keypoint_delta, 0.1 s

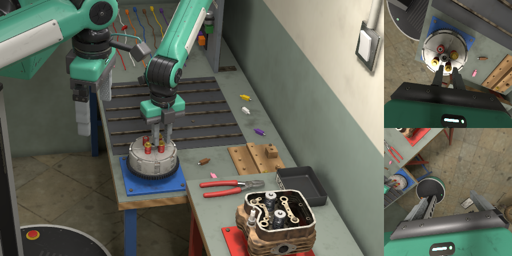R -141 636 978, 0 100 0, -20 0 -98, 110. L -28 1005 1419, 0 100 -1, 89 1 45, 23. Base. Camera 1138, 3 56 83, 100 -5 0

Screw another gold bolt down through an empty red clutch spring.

R500500500500500500500500500 L500500501486500514512499483 B500500500
